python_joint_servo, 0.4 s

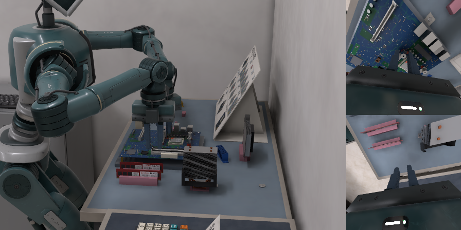R joints 131 96 -120 128 -86 101 139, 303 -395 154, 0 0 -100, 96 -27 0, 21. L joints 91 4 -100 93 91 -80 -170, 388 -62 64, 0 0 -100, 98 20 0, 22. Torso joints 345. Base. Camera 101 -1721 708, 18 93 -33, 98 -19 0
right.servo_j([2.291, 1.675, -2.093, 2.228, -1.506, 1.764, 2.424])
right.gripper.move(0.021)
left.servo_j([1.592, 0.075, -1.743, 1.625, 1.582, -1.401, -2.960])
left.gripper.move(0.022)
torso.move(0.345)
base.move(0.000, 0.000, 0.000)

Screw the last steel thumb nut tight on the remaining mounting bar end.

left.servo_j([1.588, 0.075, -1.739, 1.621, 1.579, -1.406, -2.763])
